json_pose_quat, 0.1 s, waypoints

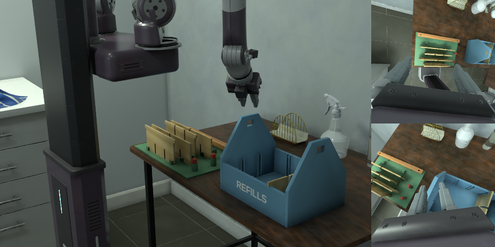R 355 -240 283, 55 33 -77, 52 -85 1, 30. L 350 304 447, 26 -30 -92, -13 -95 28, 94. Base. Camera -675 -1377 701, 54 79 -30, 82 -57 -3
{"right": {"position": [0.355, -0.240, 0.283], "rotation": [0.088, -0.904, -0.258, -0.329], "gripper": 0.030}, "left": {"position": [0.350, 0.304, 0.447], "rotation": [0.148, 0.978, -0.044, 0.138], "gripper": 0.094}, "base": [0.000, 0.000, 0.000]}

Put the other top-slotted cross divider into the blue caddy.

{"right": {"position": [0.350, -0.138, 0.275], "rotation": [0.140, -0.858, -0.384, -0.310]}, "left": {"position": [0.350, 0.304, 0.448]}, "base": [0.001, -0.001, 0.000]}
